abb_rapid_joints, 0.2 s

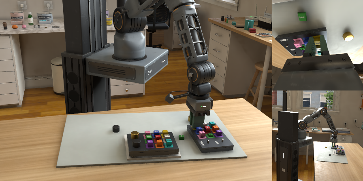R joints 34 51 99 0 30 111, 446 -257 851, 0 0 -100, -57 82 0, 17. Torso joints 572. Base. Camera 664 -1269 1392, -38 84 -38, 91 41 1
MoveAbsJ [33.7,50.6,99.4,0.2,29.9,111.5], vmax, fine, tool0;
g_MoveTo 17.1;
Set_torso [572.0];
Set_base [0.0,0.0,0.0];

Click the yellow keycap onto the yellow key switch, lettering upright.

MoveAbsJ [33.7,50.2,99.7,0.2,30.0,111.5], vmax, fine, tool0;
g_MoveTo 0.2;
